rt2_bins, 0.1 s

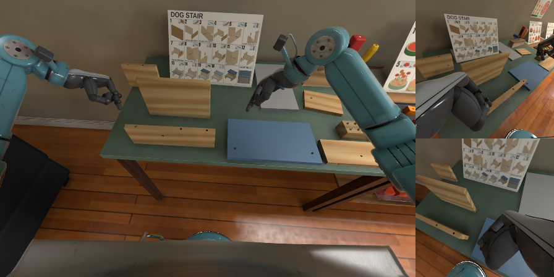R 491 -119 999, -47 56 -68, 82 0 -57, 0, tips 21 44 80, 18 48 125, 6 44 75. L 492 278 999, -47 -56 -68, -88 34 33, 0, tips 21 -44 80, 17 -47 124, 6 -44 74. Base. Camera 133 3 1367, 56 1 -83, 2 -100 0

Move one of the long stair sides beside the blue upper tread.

0 128 128 128 128 128 128 255 128 128 128 128 128 128 128 128 128 128 128 128 128 128 128 255 128 128 128 128 128 128 128 128 128 129 106 132
